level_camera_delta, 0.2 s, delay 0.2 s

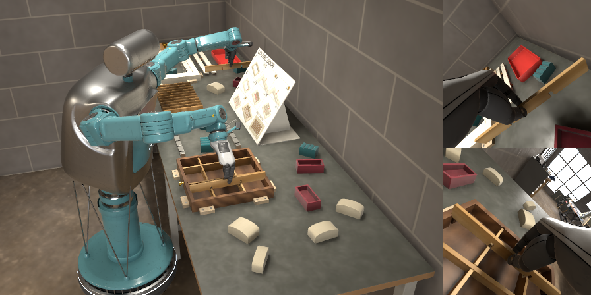R 7 915 1300, 2 100 -2, 25 -3 -97, 0, tips 14 39 124, 16 55 125, 7 45 63. L 31 880 2299, -2 100 8, 28 8 -96, 0, tips 15 -39 124, 16 -55 125, 7 -44 65. Base. Camera 978, -1 52 86, 100 2 0

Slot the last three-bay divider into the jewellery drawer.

R501515500499500501500t502510497i502491497m500500500 L475486473499527499501t501490496i502510496m500499498 B500500500
